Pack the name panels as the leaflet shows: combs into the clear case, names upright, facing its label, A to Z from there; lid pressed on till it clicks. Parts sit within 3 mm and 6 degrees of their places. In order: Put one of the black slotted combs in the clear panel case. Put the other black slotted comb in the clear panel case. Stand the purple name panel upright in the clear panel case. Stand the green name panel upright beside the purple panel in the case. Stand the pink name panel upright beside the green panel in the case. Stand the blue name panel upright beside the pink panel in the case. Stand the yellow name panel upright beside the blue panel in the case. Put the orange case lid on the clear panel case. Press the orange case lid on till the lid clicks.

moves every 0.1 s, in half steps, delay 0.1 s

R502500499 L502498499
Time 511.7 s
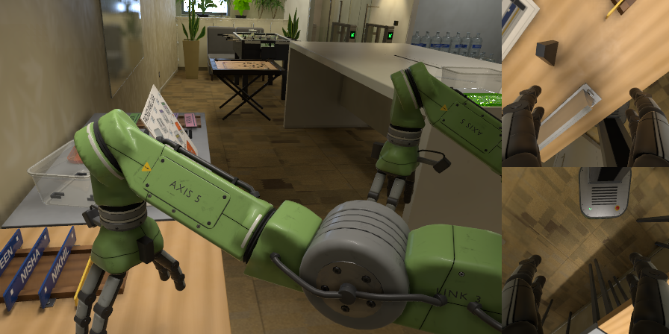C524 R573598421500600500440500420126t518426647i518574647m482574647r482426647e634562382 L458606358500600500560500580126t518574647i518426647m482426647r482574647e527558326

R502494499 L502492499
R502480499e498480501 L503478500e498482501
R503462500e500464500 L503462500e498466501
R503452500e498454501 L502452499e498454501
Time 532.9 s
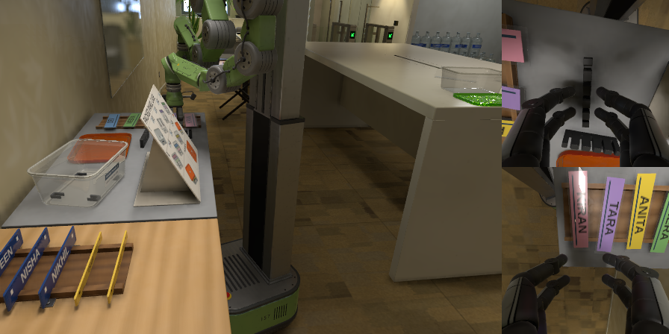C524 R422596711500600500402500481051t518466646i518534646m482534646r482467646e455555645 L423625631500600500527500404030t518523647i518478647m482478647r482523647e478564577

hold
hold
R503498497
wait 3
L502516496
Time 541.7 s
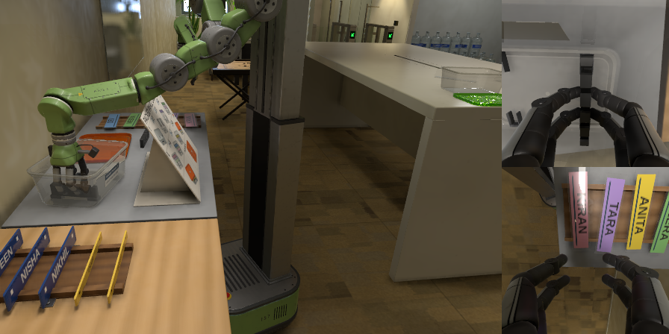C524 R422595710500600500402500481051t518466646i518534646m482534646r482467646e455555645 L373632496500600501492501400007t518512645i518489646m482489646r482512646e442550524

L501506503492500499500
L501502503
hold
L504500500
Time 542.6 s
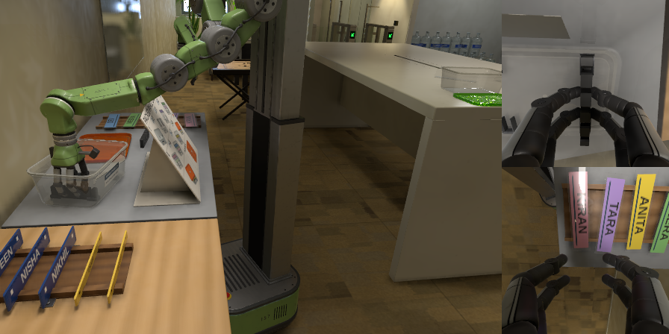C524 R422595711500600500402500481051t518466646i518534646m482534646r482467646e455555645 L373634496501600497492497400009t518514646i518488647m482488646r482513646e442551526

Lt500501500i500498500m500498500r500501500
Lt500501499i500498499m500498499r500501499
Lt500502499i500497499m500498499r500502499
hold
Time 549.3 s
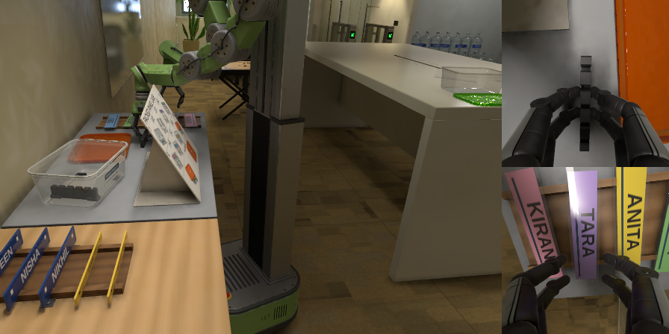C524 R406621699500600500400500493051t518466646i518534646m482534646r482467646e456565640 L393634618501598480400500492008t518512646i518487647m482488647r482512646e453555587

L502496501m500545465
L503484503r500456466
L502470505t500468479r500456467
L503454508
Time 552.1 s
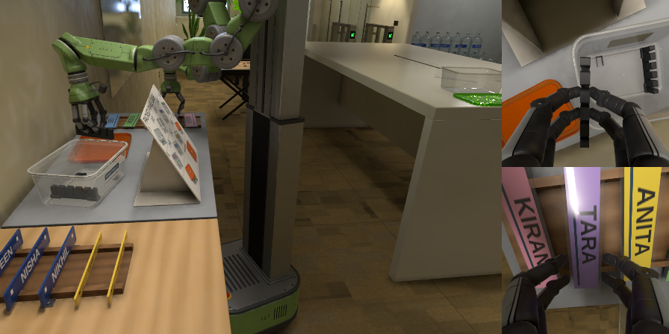C524 R406628699500600500400500493051t518466646i518534646m482534646r482467646e456568640 L373602540519598496478501403007t519510645i518488646m482488646r482511645e439539545

L510554446500478500500
L508578477
L503592497
L501592503
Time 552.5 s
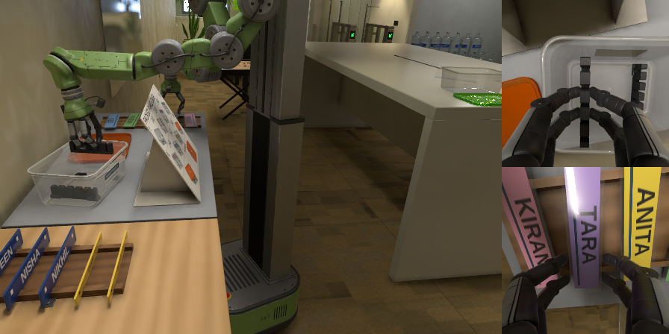C524 R406628699500600500400500493051t518466646i518534646m482534646r482467646e456568640 L375614530520598500491501400007t519510645i518488646m482488646r482511645e438544541

L501576503
L502554501
L502526501
hold
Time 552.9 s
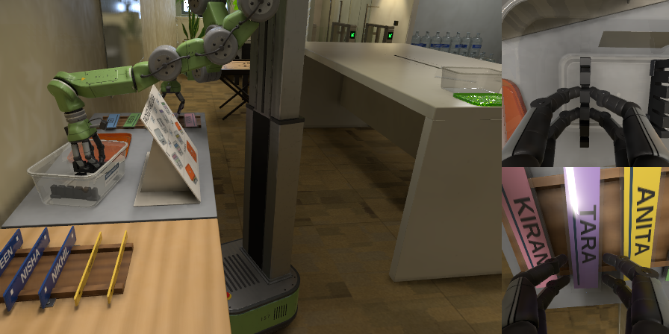C524 R406628699500600500400500493051t518466646i518534646m482534646r482467646e456568640 L375629530521598499491501400007t519510645i518488646m482488646r482511645e436547541

hold
L504498502499500502500
hold
L503500499
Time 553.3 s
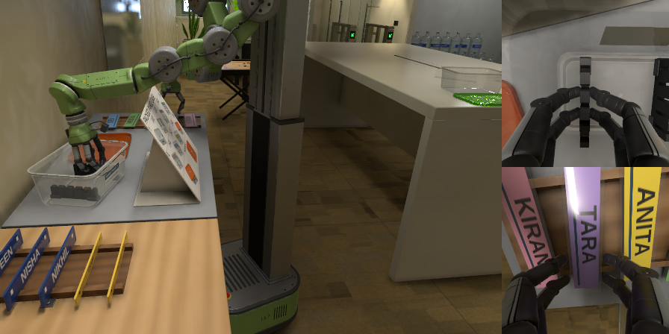C524 R406628699500600500400500493051t518466646i518534646m482534646r482467646e456568640 L375629531519598499491501400007t519510645i518488646m482488646r482511645e437547541

hold
hold
hold
L507494499501500503500
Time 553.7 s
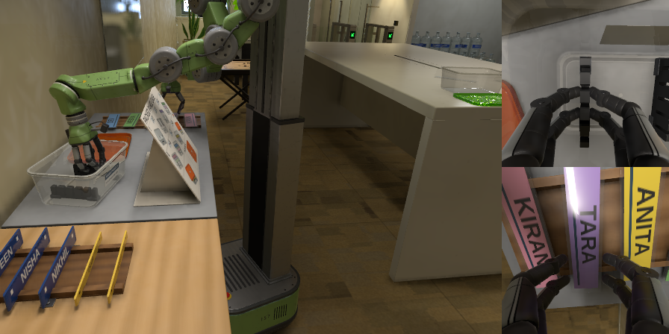C524 R406628699500600500400500493051t518466646i518534646m482534646r482467646e456568640 L375629530519598499491501400007t519510645i518488646m482488646r482511645e437547541

L510494498503500503500i500546464
L508500497
L505506498502500501500
L503510499504500500500
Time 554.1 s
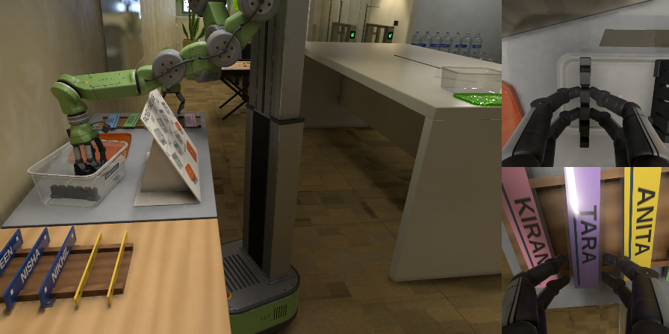C524 R406628699500600500400500493051t518466646i518534646m482534646r482467646e456568640 L376630530518598500491502400007t519510645i518488646m482488646r482511645e439549541

L503510497508500501500
L502508496508500501500
L504508495507500499500
hold
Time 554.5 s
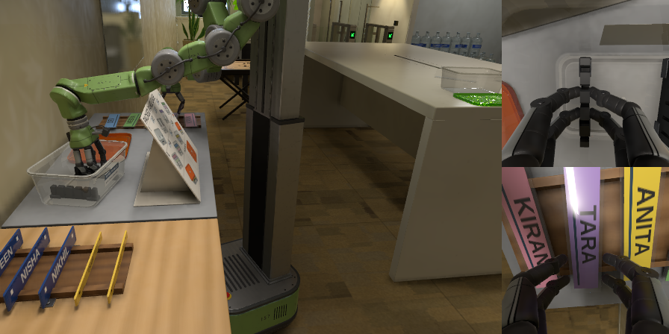C524 R406628699500600500400500493051t518466646i518534646m482534646r482467646e456568640 L376632530518598505491507401007t519510645i518488646m482488646r482511645e438548539

hold
L503502499
hold
hold
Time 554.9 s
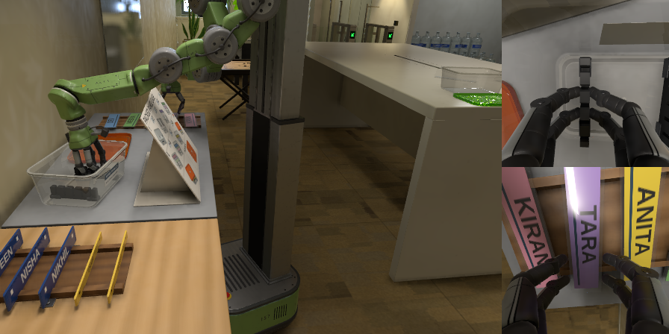C524 R406628699500600500400500493051t518466646i518534646m482534646r482467646e456568640 L376632530519598506491508401007t519510645i518488646m482488646r482511645e437547539

hold
R503500499 Lt500476486i500538475m500536477r500465478
R503504499 Lt500491496i500515494m500514494r500487494
R503508499 Lt500501500i500500501m500500501r500500501
R503510499 Lt500501500i500499500m500499500r500501500
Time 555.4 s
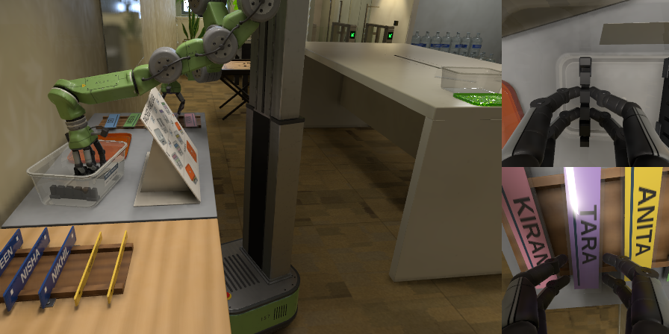C524 R406629699500600500400500493051t518466646i518534646m482534646r482467646e456568640 L375632530518598506491508401009t519512646i518486647m482487647r482512646e437547539

R503510499502498501500 Lt500501500i500499500m500499500r500501500
R501510498 Lt500502500i500499499m500499499r500502499
R501510498 Lt500504499i500497499m500497499r500503499
R503510499 Lt500504500m500497499r500503500
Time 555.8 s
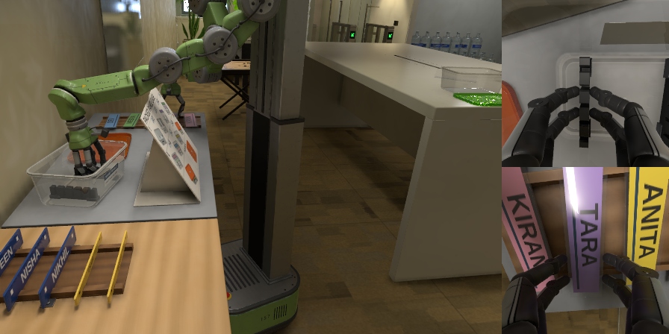C524 R406632699500600500400500492051t518466646i518534646m482534646r482467646e456569640 L376632530518598506491508401015t519514645i518484646m482485646r482515646e437548539

R502510501 Lt500502500
R502510501 Lt500501501r500502501
R503514499 Lt500501501m500499501
R503498499 Lt500502501m500499501r500502501
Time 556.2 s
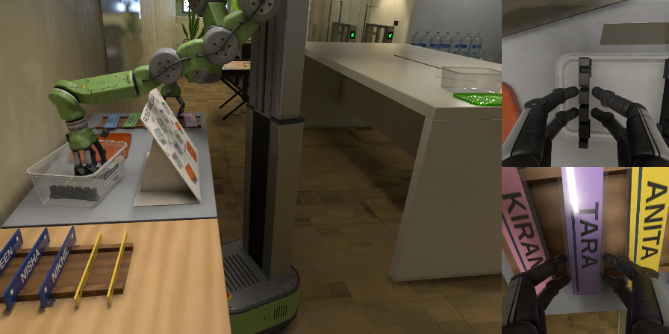C524 R406633699500600501400500492052t518466646i518534646m482534646r482467646e456569640 L376632529518598506491508401019t519517646i518482646m482482646r482517646e437548539

Rr500499501
Ri500499500m500499500 Lr500501500
hold
hold
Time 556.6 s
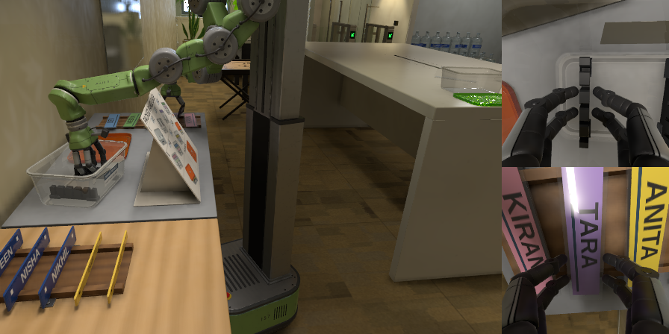C524 R406633699500600501400500492052t518466646i518534646m482534646r482466647e456569640 L376632530518598506491507401021t519518647i518482646m482481647r482518647e437548539

Li500499501
Rt500504500m500496500r500504500
Rt500505500i500500501m500495500r500505500
R503502499r500505500
Rt500505500m500495500r500505500
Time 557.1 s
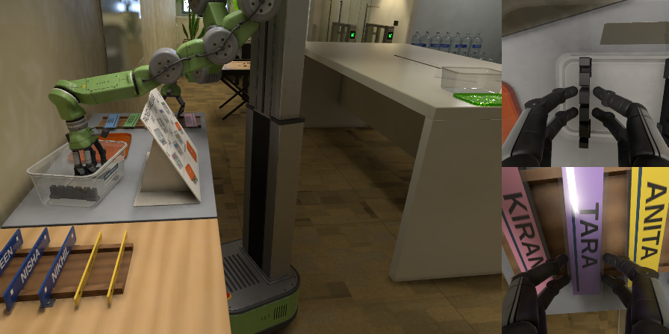C524 R406632699500600501400500492049t518469646i518534647m482532646r482468647e456569640 L376632530518598506491508401022t519518647i518481647m482481647r482519647e437548539

Rt500505500m500495500r500505500
Ri500500499m500500501r500505500
Rt500500501i500498499m500499500r500501500
Rt500505499i500490498m500491498r500509498
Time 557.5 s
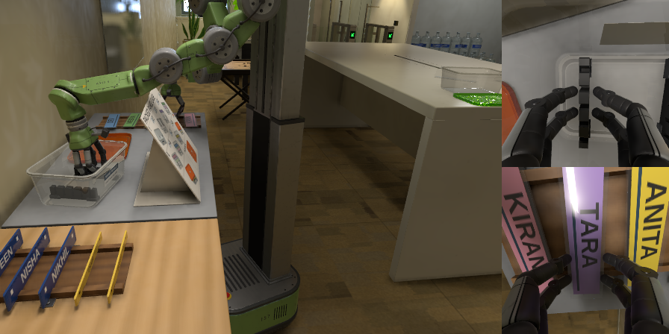C524 R406632699500600501400500492045t518473647i518534647m482531647r482470647e456569640 L376632530518598506491508401022t519518647i518481647m482481647r482519647e437548539

Rt500512496i500482496m500482495r500518495
Rt500517494i500476493m500474492r500525492
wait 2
R501500498
R501490498
R503484499
R502486501
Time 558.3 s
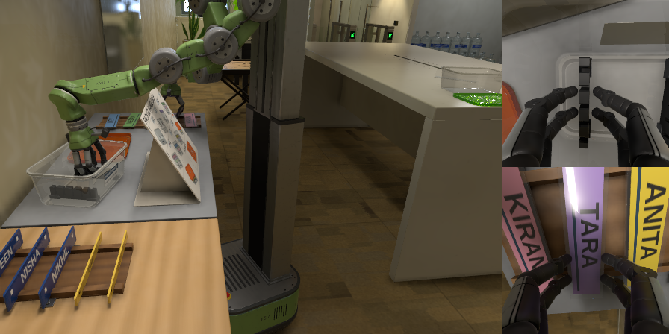C524 R406631699500600501400500492043t518473647i518531646m482531647r482470647e457569640 L376632530518598506491507401022t519518647i518481647m482481647r482519647e437548539

hold
R503496499
hold
hold
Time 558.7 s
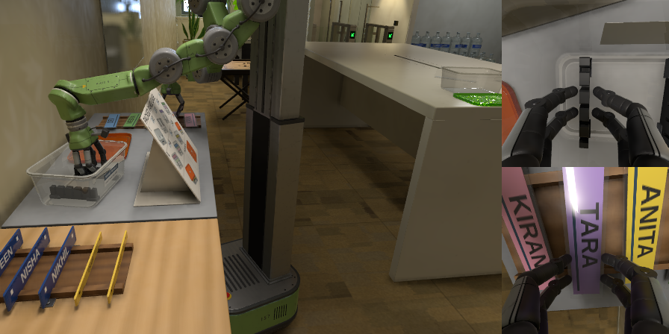C524 R406630699500600501400500492043t518473647i518531646m482531647r482470647e457568640 L376632530518598506491508401022t519518647i518481647m482481647r482519647e437548539

R494490489494496508500 L504488500
R487484475489492519500 L504472500
R476478459485488530500 L503442499
R471476446482484538500 L504414500
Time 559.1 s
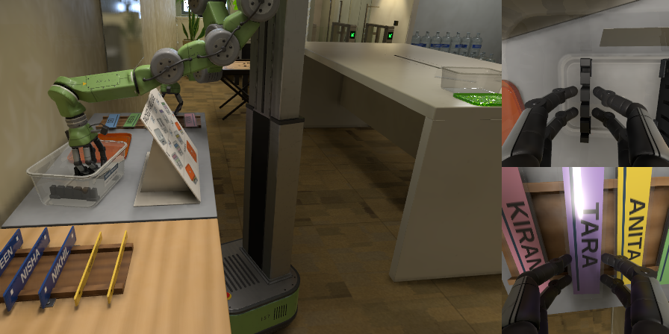C524 R403628694488599494402488488043t518473647i518531646m482531647r482470647e458568637 L376627530518598506491507401022t519518647i518481647m482481647r482519647e439548539

R465474439479482543500 L504394500
R464478437478482547500 L503392503500494500500
R465482435478482547500 L500414515499480502500
R466484433478482545500 L498444530499462502500i500502500
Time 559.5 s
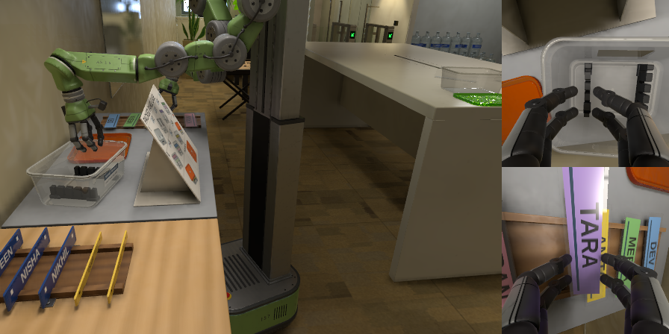C524 R395623681461589477412456480043t518473647i518531646m482531647r482470647e462567632 L376606531516599506496507400022t519518647i518481647m482481647r482519647e442542540

R467484431478482545500 L494468545498450504500t500496499i500507498m500506498r500494498
R469484430478484547500 L492478555499444506500t500499500i500502500m500502500r500498500
R470484428478484547500 L492484564499440508500t500496499i500506498m500506499r500494499
R472484429478484547500 L494482569499440508500t500501501i500498501m500498501r500502501
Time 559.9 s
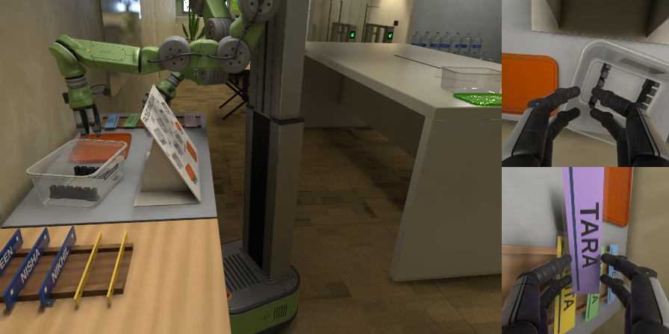C524 R387619666440568459433429479043t518473647i518531646m482531647r482470647e465568626 L373601542508599509534506406015t519516646i518485646m482485646r482515646e445540544

R473484427479484548500 L494482576499440506500r500502501
R475484426479486550500 L494482580501440507500i500497501m500497501
R476484424479486550500 L495482583501440507500
R478482425479486548500 L497482584501442507500
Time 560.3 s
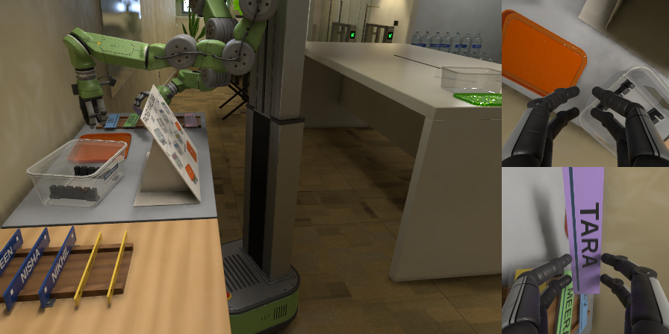C524 R381615650427539444463408486043t518473647i518531646m482531647r482470647e467570623 L371598558499599510570508429018t519517647i518483647m482483647r482517647e449539551

R480480424479486548500e507508499 L499480584501440507500e520504535
R484478426479488548500 L503480584503440508500
R489482439483490539500 L506480583502440505500
R493488456488494528500 L509482585503440503500
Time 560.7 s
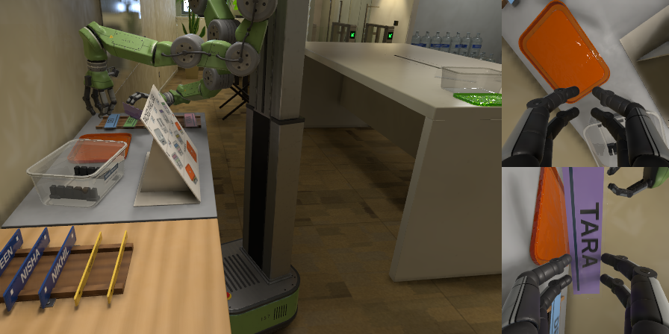C524 R377611636425508435493400496043t518473647i518531646m482531647r482470647e470572624 L370594576490599509593512464018t519517647i518483647m482483647r482517647e453538559

R497492477493496517500 L512482584502440501500
L516482583502440501500
R503498499 L520484580502440496500e502490540
L525488578502440494500e498492540
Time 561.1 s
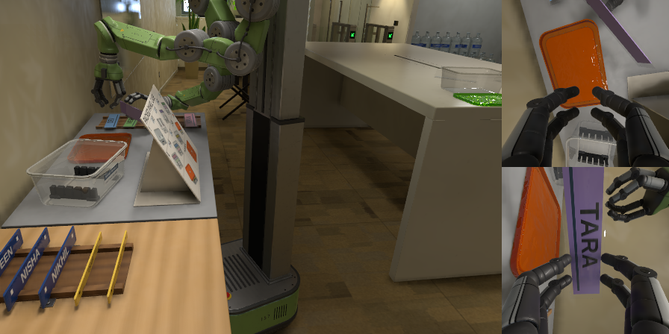C524 R377610633426500433500400499043t518473647i518531646m482531647r482470647e470573625 L373591593488599504599512506018t519517647i518483647m482483647r482517647e454535567

Re500500500 L530492576501440492500e496496540
Re499496502 L536498574502440490500e494498539
Re499496502 L542512570501442487500e494504539
Re499496502 L543520567501444487500e495506537
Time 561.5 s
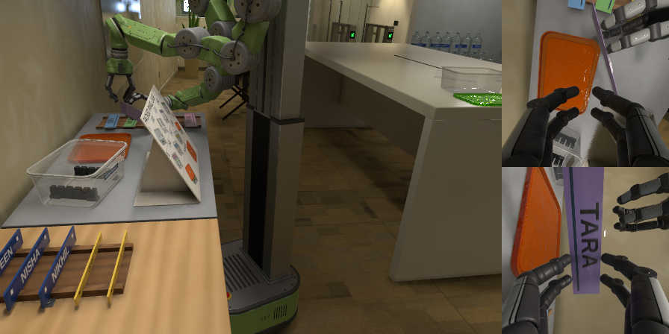C524 R377610633426500433500400499043t518473647i518531646m482531647r482470647e470573625 L379591608494600501588505547018t519517647i518483647m482483647r482517647e453535575

L540522554500452489500e498504530
L531520539499466491500
L518510519500482496500
L508502506
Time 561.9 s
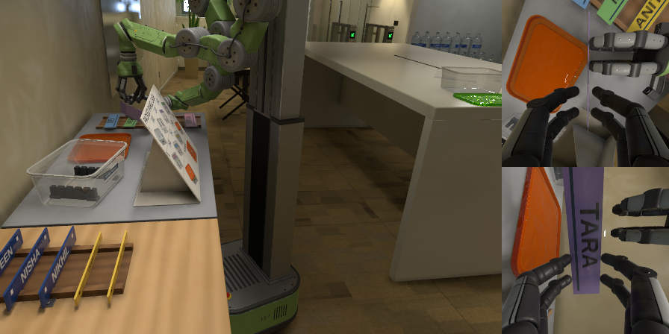C524 R377610633426500433500400499043t518473647i518531646m482531647r482470647e470573625 L385595617500600499574500567018t519517647i518483647m482483647r482517647e453535580

hold
hold
B499500500
B492500500
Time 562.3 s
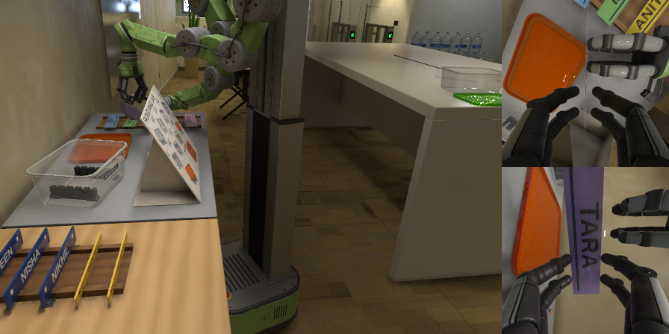C524 R377610633426500433500400499043t518473647i518531646m482531647r482470647e470573625 L385595617500600500574500568018t519517647i518483647m482483647r482517647e453535580

B480501500
B473501500
B478501500
hold
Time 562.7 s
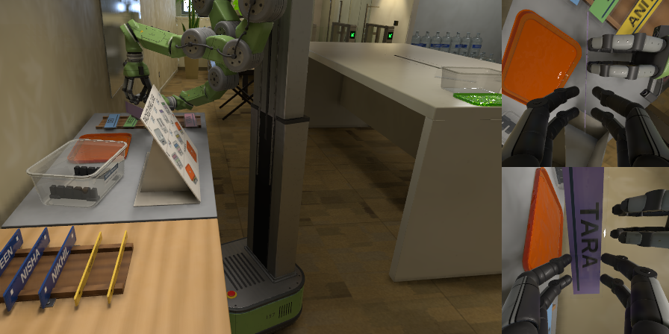C524 R385609637426500433501400500043t518473647i518531646m482531647r482470647e478573629 L394595622499600500574501568018t519517647i518483647m482483647r482517647e461535583

hold
hold
hold
hold
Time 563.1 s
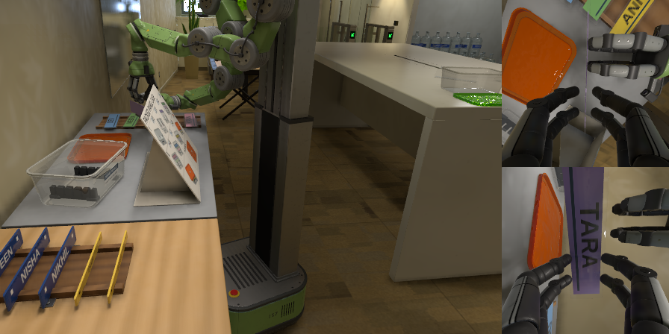C524 R384610636426501433500400499043t518473647i518531646m482531647r482470647e478573629 L392595621500600500574500568018t519517647i518483647m482483647r482517647e461535583

hold
hold
hold
hold
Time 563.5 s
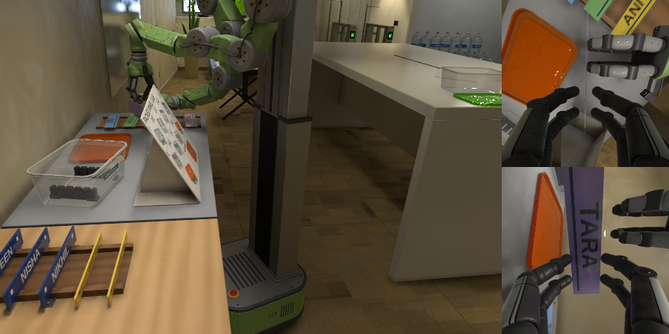C524 R385609637426500433501400500043t518473647i518531646m482531647r482470647e478573629 L394595622499600500574501568018t519517647i518483647m482483647r482517647e461535583

hold
Re500498500 L496516498t500499500i500501500m500501500r500499500e497514501
Re500496500 L498530499503500499500e496526500
Re499496502 L503532499e496528498
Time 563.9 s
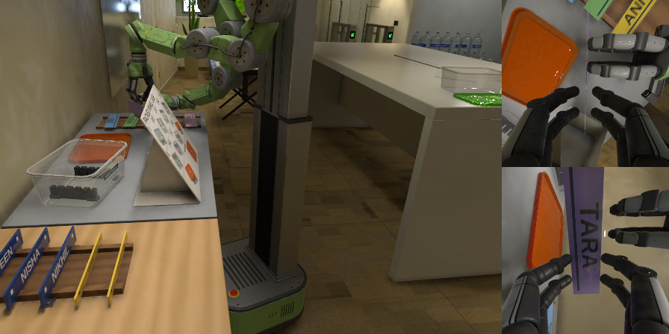C524 R384610636426500433500400499043t518473647i518531646m482531647r482470647e478572629 L393598621500600500574500568017t519516647i518484647m482484647r482516647e460538583

L504524500
L504514500
hold
hold
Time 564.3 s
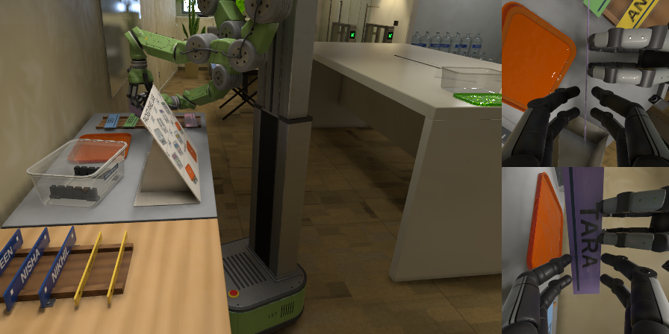C524 R385610637426500433500400499043t518473647i518531646m482531647r482470647e478572629 L393602621500600501574499568016t519516647i518484647m482484647r482516647e460540583

Lt500496500i500503500m500503500r500497500
R503498499 Lt500494500i500506500m500505500r500495500
Lt500494500m500505500r500495500
Lt500494500i500506500m500506500r500494500
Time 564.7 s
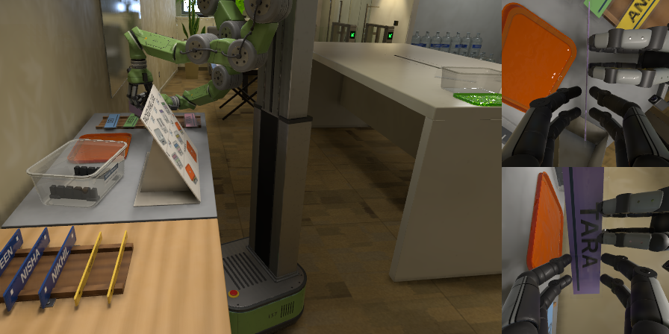C524 R385610637426500433500400499043t518473647i518531646m482531647r482470647e478572629 L393602621500600501574499568007t519511647i518488647m482488647r482512647e460540583

Lt500499500i500506500m500506500r500494500
Lt500500499i500506500m500506500r500494500
Lt500496498i500503498m500503498r500496498
Lt500490497i500509496m500508496r500490495
Lt500486495i500514493m500513493r500484492
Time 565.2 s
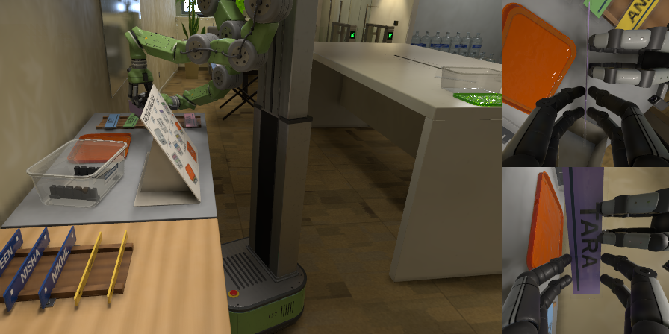C524 R385610637426500433500400499043t518473647i518531646m482531647r482470647e478572629 L393602621500600501574499568002t519510647i518492647m482492647r482510648e460540583

Lt500486494i500517491m500516492r500482491
Lr500483492
Lr500484492
Lt500488494
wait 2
Rt500514495i500479494m500477493r500522493
Rt500506498i500489498m500487497r500512497
Rt500495500i500500499m500500499r500499500
Rt500492500i500504500m500504500r500495500
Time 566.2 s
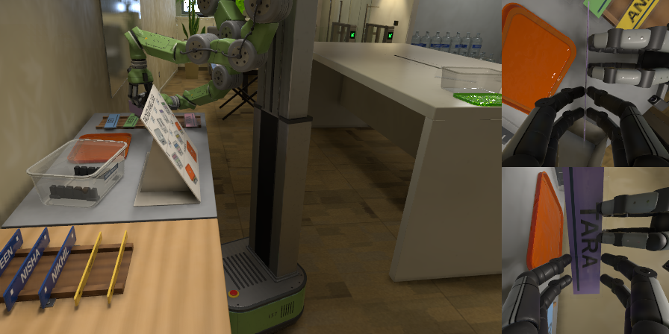C524 R385610637425500433500400499043t518473646i518531646m482531647r482470647e478572629 L393602621500600501574499568000t519508647i518492647m482492646r482508647e460540583

Rt500491500i500505500m500505500r500494500
Rt500495500
Rr500498500
hold
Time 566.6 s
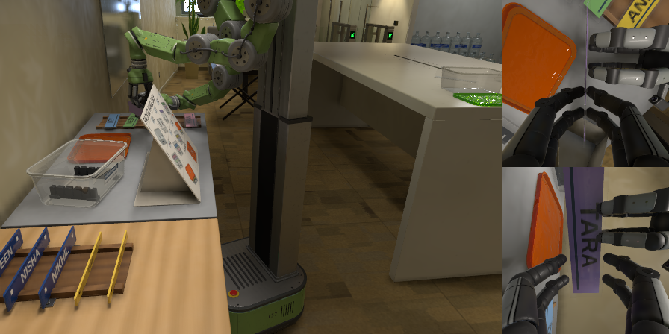C524 R385610637426500433500400500055t518464646i518536646m482535647r482464647e478572629 L393602621500600501574499568000t519508647i518492647m482492646r482508646e460540583

R508498506
R522498516
R528500532503500493500 L496496489500504500500
R523502547506500481500 L481492472500508500500
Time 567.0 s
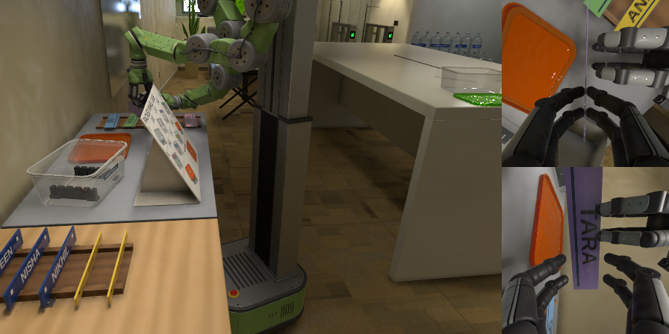C524 R388610640426502433498400499056t518464646i518536646m482536647r482464647e476572628 L393602621500600501574499567000t519508647i518492647m482492646r482508646e460540583

R505504559511500465500t500501500i500498500m500498500r500503500 L464488447501514503500
R482506566514502452500t500507499i500490499m500490498r500510498 L446486424500520504500
R467506573520504443500t500502500i500498500m500497500r500503500 L437480410499524506500
R458506578523506442500t500508499i500489498m500489498r500510498 L435478404499524506500
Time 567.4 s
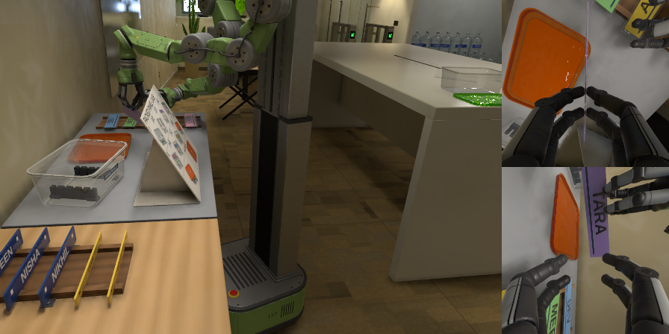C524 R385612653430531436468406490046t518468646i518530646m482530646r482470646e472570634 L382599607498600501582501557000t519508647i518492647m482492646r482508646e455539577

R455506579524510445500t500498501i500503501m500504501r500496501 L441478400498524504500
R456506577526514446500 L446480398498524504500
R455506574526516446500 L451480396498522506500
R455506570527516446500 L459482393498522506500
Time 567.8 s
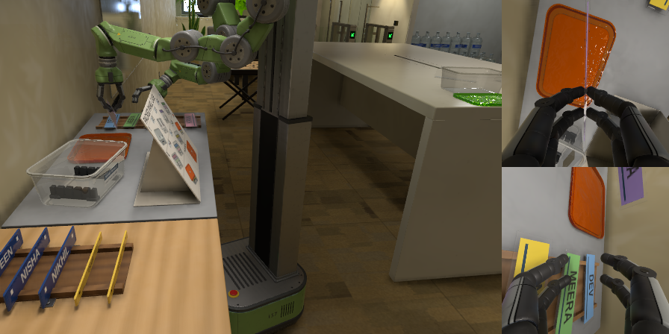C524 R376615670444566449434428479049t518467647i518532647m482533647r482468647e463568645 L370595586496600501591503542000t519508647i518492647m482492646r482508646e448537569

R457506564528518449500m500501500 L465482389498522504500
R461506561532520451500 L470488387497520503500
R463506556532520451500 L476492385497518503500
R465508550534520451500 L482496385498518504500
